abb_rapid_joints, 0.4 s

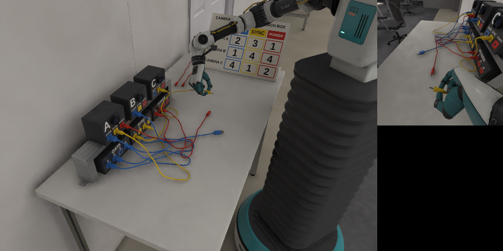R joints -13 63 88 103 -66 -29, 301 -428 50, -36 39 -84, 88 45 -17, 1, tips 18 35 106, 19 58 108, 6 45 63, -10 43 56, -22 42 51. Torso joints 452. Base. Camera 895 498 722, -37 -69 -62, -88 47 1
MoveAbsJ [-13.0,63.0,88.1,103.3,-66.3,-29.3], vmax, fine, tool0;
g_MoveTo 1.2;
Set_thumb [17.7,34.9,105.7];
Set_index [18.7,57.7,107.6];
Set_middle [6.5,44.5,62.5];
Set_ring [-10.5,42.6,56.3];
Set_little [-21.8,41.7,51.2];
Set_torso [452.0];
Set_base [0.0,0.0,0.0];

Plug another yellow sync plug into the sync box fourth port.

MoveAbsJ [-13.5,63.4,96.0,88.4,-70.3,-3.2], vmax, fine, tool0;
g_MoveTo 0.0;
Set_thumb [18.7,38.9,103.7];
Set_index [19.7,52.7,105.6];
Set_middle [6.5,45.5,62.5];
Set_ring [-10.7,42.9,55.9];
Set_little [-21.4,41.7,51.3];
